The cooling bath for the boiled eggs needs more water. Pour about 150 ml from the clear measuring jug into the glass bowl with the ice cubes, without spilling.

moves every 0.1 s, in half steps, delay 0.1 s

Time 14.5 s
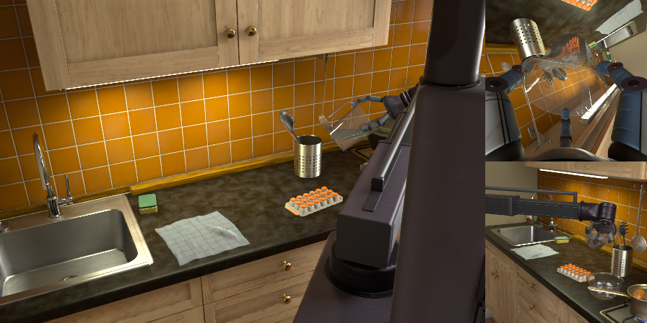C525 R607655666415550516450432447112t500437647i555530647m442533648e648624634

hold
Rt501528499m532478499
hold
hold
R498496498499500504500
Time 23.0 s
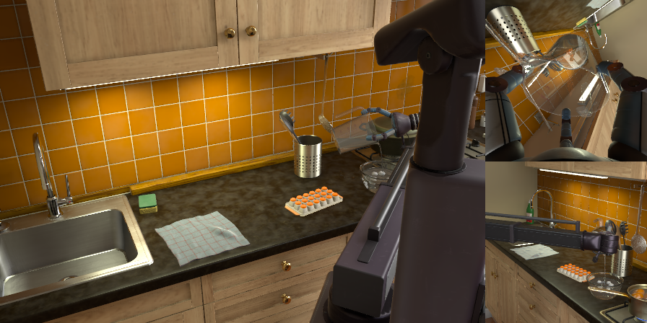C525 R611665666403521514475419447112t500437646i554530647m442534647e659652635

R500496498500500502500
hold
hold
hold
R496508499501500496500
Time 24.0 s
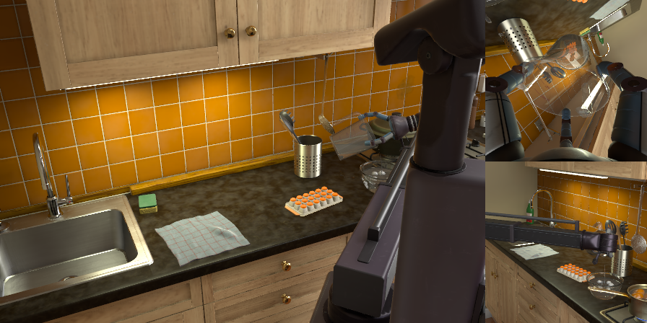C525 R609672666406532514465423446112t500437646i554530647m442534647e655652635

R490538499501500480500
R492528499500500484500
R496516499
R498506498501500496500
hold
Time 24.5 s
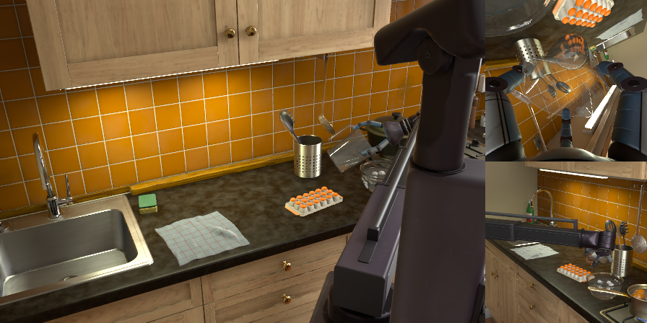C525 R607679666412544514456429445112t500437646i554530647m442534647e651652635

hold
hold
hold
hold
hold
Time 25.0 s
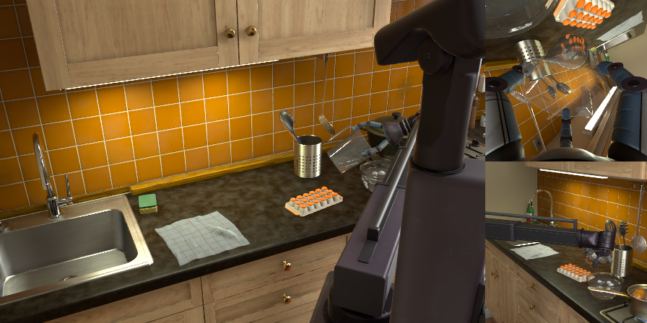C525 R607679666412545514455429445112t500437646i554530647m442534647e651652634

hold
hold
hold
hold
hold
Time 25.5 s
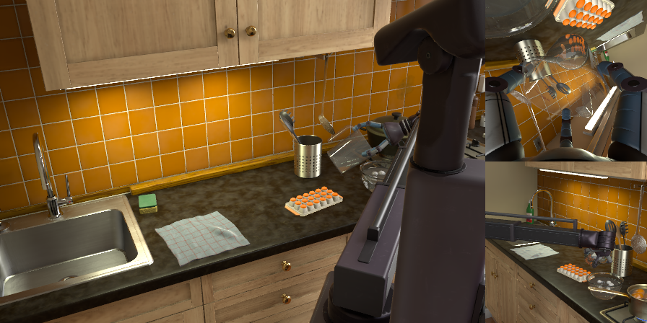C525 R607679666412545514455429445112t500437646i554530647m442534647e651652634

hold
R500496500
R500486500e502490500
R500472500e502474500
R500452498e502458498
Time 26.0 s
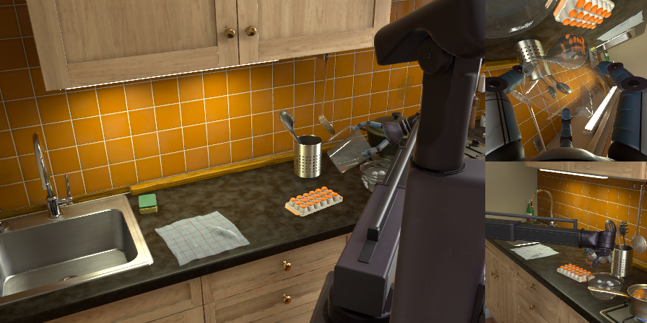C525 R607679666412545514455429445112t500437646i554530647m442534647e651651634

R500438498e504450499
R500430498e504446499
R500432500e504446499
R500434500e502446500
R500438500e502446500
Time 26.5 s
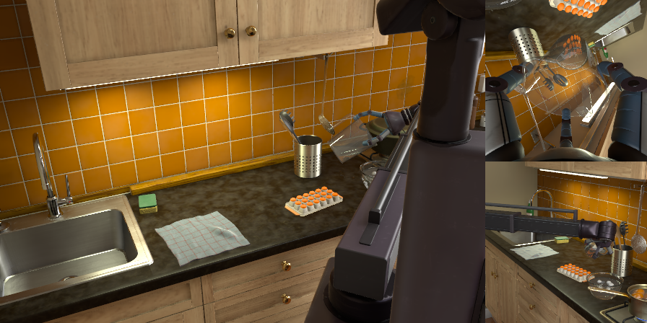C525 R608666666411544515456429445112t500437646i554530647m442534647e651638634

R500436500e502446498
R500438500e502446498
R500444500e500446500
R500456498e498452500
hold
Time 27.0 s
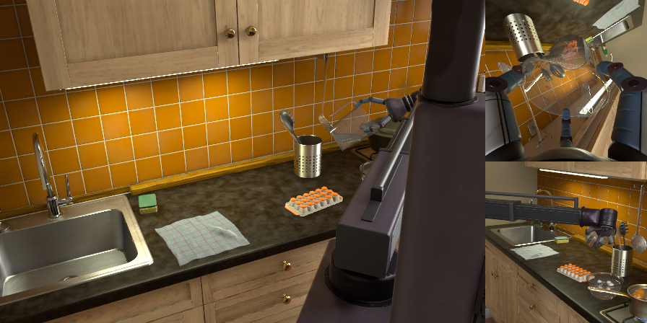C525 R608655666411544514456429445112t500437646i554530647m442534647e651628634

hold
R500498500
hold
hold
hold
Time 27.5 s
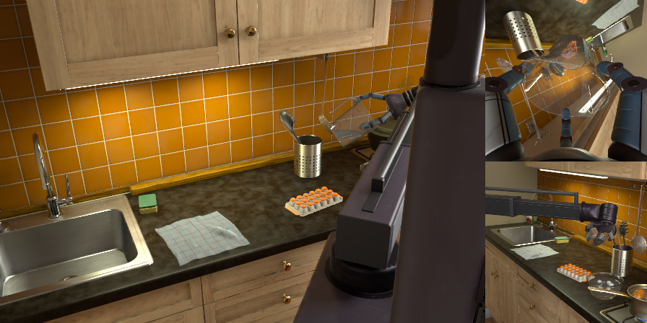C525 R608652666412545514455429445112t500437646i554530647m442534647e651624634

R481504491500502498500
R456514483499504492500
R423528473498508484500
R400540467500512476500
R388548467498514471500
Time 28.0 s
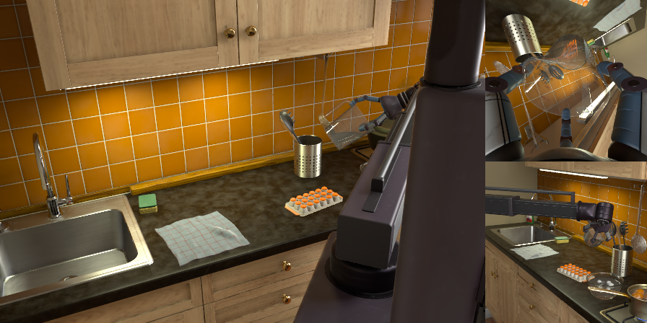C525 R601655664414549516450431447112t500437646i554530647m442534647e643624631

R383550471497516467500
R382550477495518467500
R380550480495520465500
R379550484495522465500
R376548488495522465500
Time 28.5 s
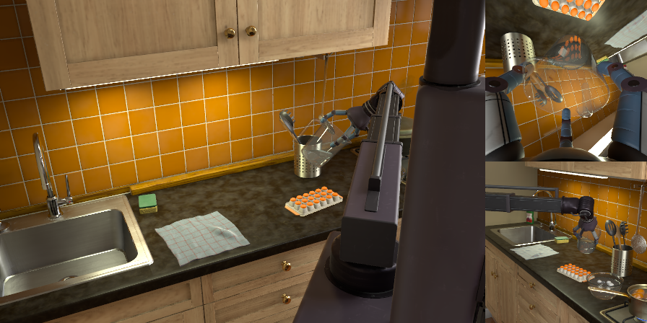C525 R576667658432569524428446456112t500437646i554530647m442534647e610624619

R376544494493524467500
R373540498491524466500
R372534504491526466500
R372530507489526466500
R371526511489528468500
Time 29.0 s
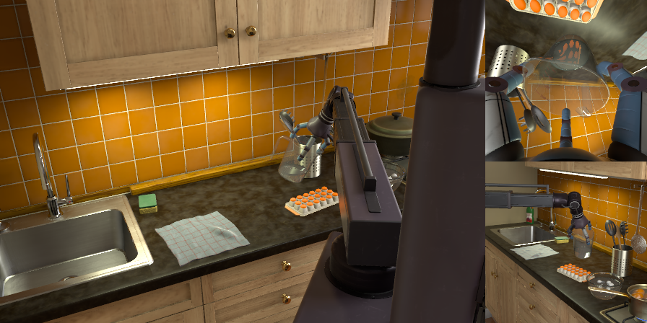C525 R548677656459586530410466474112t500437646i554530647m442534647e571624613

R370522515488528470500
R370518521488530474500
R369514525487532476500
R370510530487534480500
R372506532488534484500t500530498i460476492m539478496
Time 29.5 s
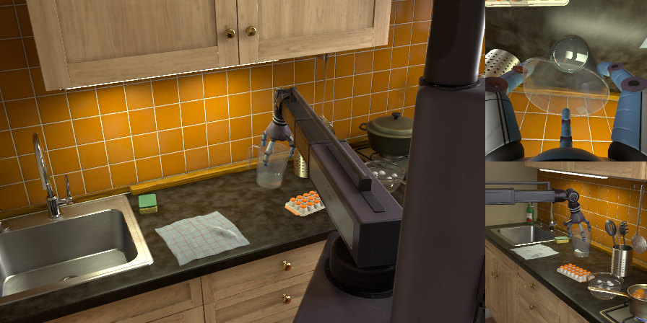C525 R517683660489596527401489500112t500438646i554531647m442534647e524624620

R373504536492536489500
R375502538495536493500
R387500538498536498500
R404500534500532500500
R427500528500526500500
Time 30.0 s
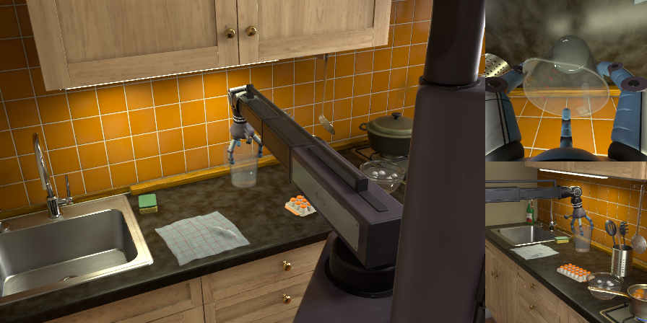C525 R492684667503597523403497526112t500438646i554530647m442534647e498624630

R448500521500518500500
R470500512
hold
hold
hold
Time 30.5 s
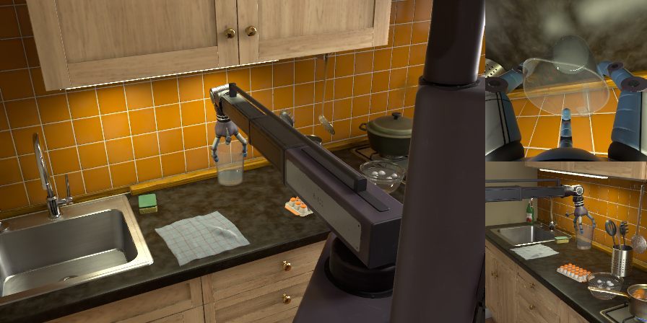C525 R481684672506597522408497538112t500438646i554530647m442534647e486624635

hold
R500510500e500512498
R500526498e498528498
R500546498500502500500e500542502
R500556500e500552502
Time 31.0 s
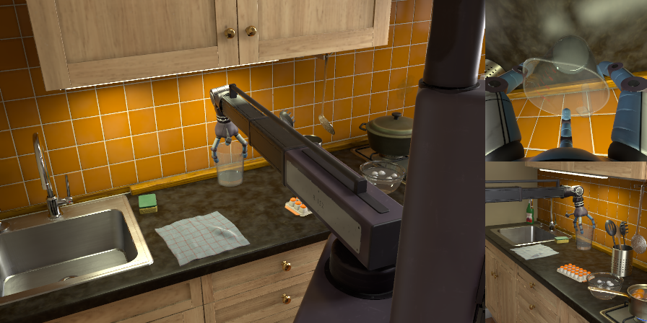C525 R481687672506597522408497538112t500438646i554530647m442534647e486628635

R500558500e500554502
R500548500e500552498
R500530498e500534498
Re500514498
hold
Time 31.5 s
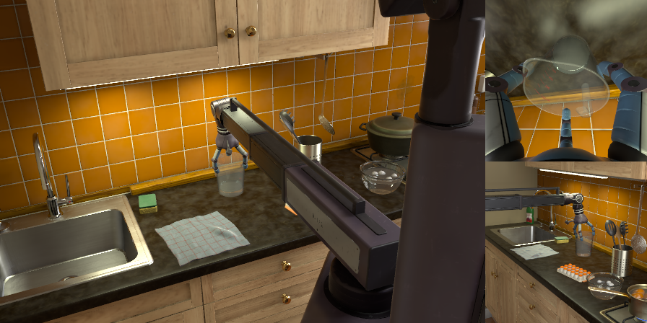C525 R481697672506597522408497539112t500438646i554530647m442534647e486637635

hold
R500502502t500527499i464479494m535480498
Rt500512501i483490500m516491502
Rt500499500i500500501m500500501
Ri501500500m499500500
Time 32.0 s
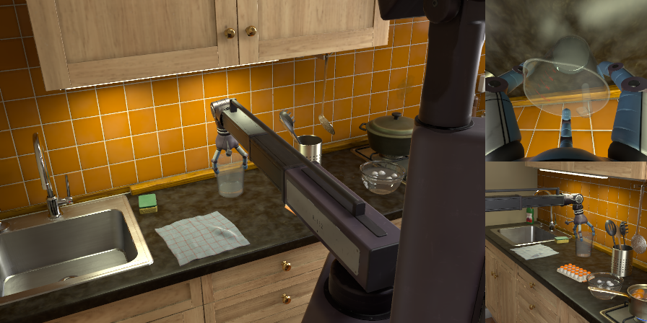C525 R481697672506597522408497539113t500438646i555531647m442535647e486637635

Rt500498500i501500500m499500500
Rt500498500i501500500m499500500
R502498498t500496500i502501500m498501501
Rt500489500i509505500m492504500
Rt500485500i513508500m487506498
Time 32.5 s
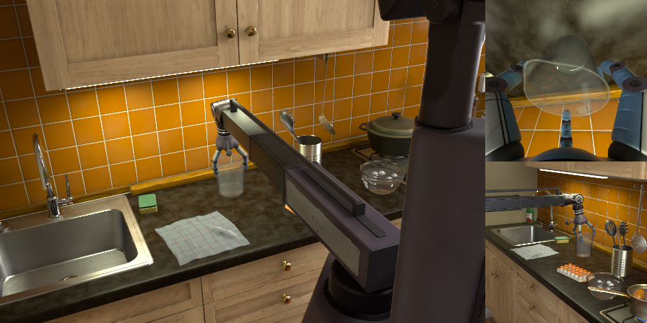C525 R481697672506597522408497539120t500434646i558533647m438537647e486637635

Rt500485498i515509497m485508494
Rt500485495i514509494m486508491
Rt500483491i514509490m485509488
Rt500481487i516509488m483510487
Rt500482486i516509488m487508490
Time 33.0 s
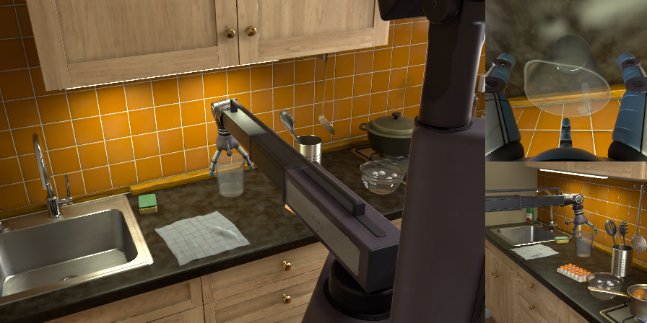C525 R481697672506597522408497539142t500410641i578545642m418548639e486637635

Rm492504494
hold
Rt500499499m500499500
Rm501500500
hold
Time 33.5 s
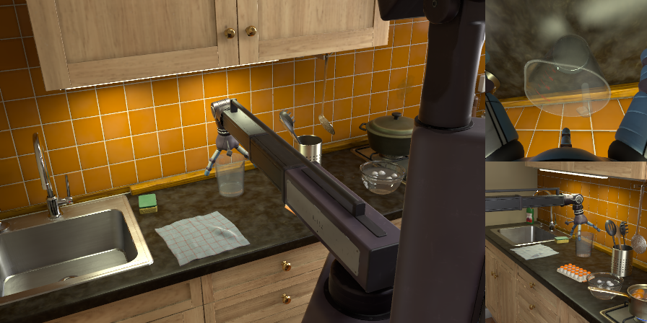C525 R481697672506597522408497539142t500392628i594554630m405555629e486637635

hold
hold
hold
hold
R500498500502500498500
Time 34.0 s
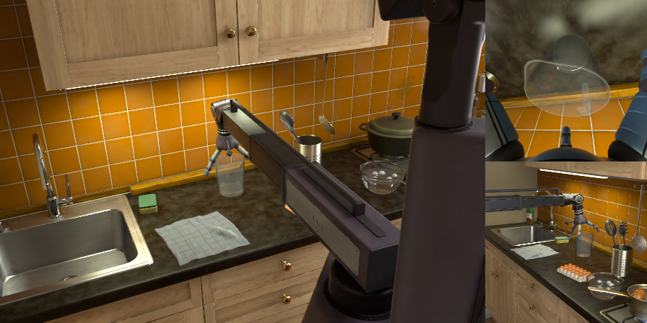C525 R481697672506597522408497539142t500392628i594554630m407554631e486637635

R500496500504500499500
R498494498508500497500
R499494496511500496500
R499490494517500494500
R497486492521500495500
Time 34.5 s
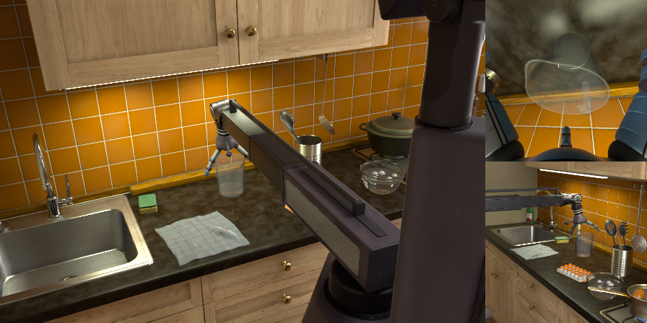C525 R481696671507596526408497539142t500392628i594554630m407554631e485637632

R493478479527500492500
R489470464534500491500
R481468439534500489500
R475468411532500490500
R467474392523500493500
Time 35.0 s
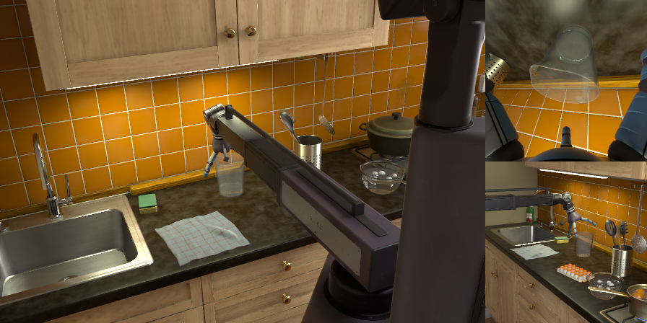C525 R480691666513588546408494538142t500392628i594554630m407554631e482637615

R466484384515500496500
R471492397
R476498418
R485500449
hold
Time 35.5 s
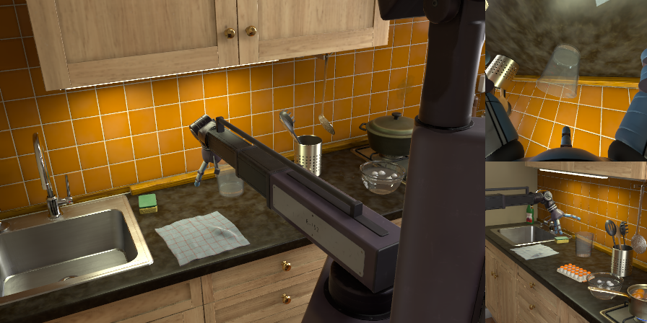C525 R473687643515582555407493537142t500392628i594554630m407554631e476637588

R497500493500500500500
hold
hold
R500500500
hold
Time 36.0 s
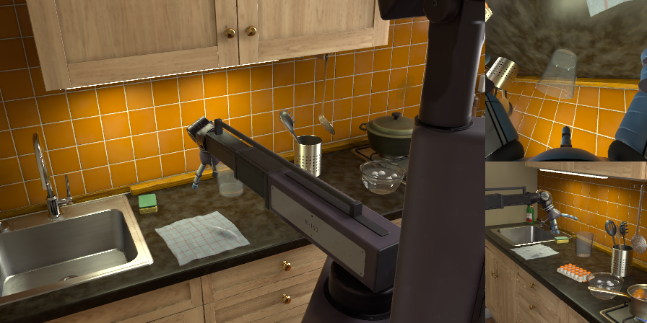C525 R472687640516582555407493537142t500392628i594554630m407554631e475637585

hold
hold
hold
hold
hold
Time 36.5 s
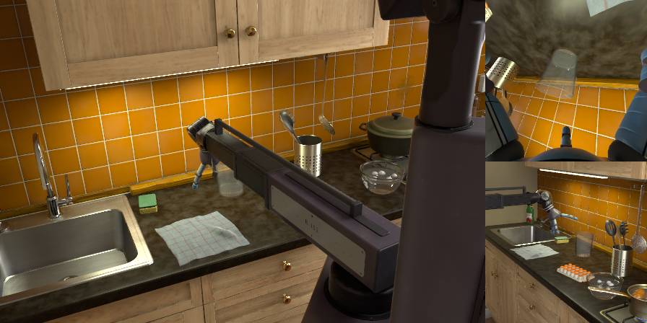C525 R472687640515582555407493537142t500392628i594554630m407554631e475637585

hold
hold
hold
hold
hold
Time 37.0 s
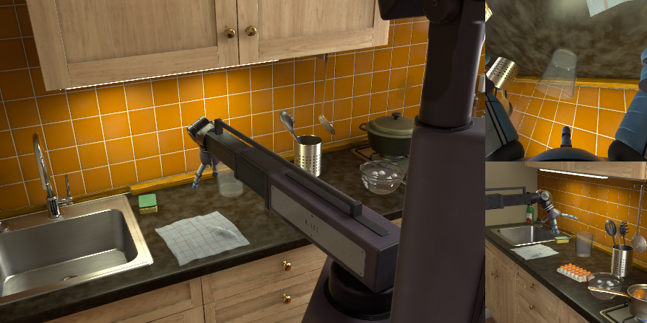C525 R472687640515582555407493537142t500392628i594554630m407554631e475637585

done
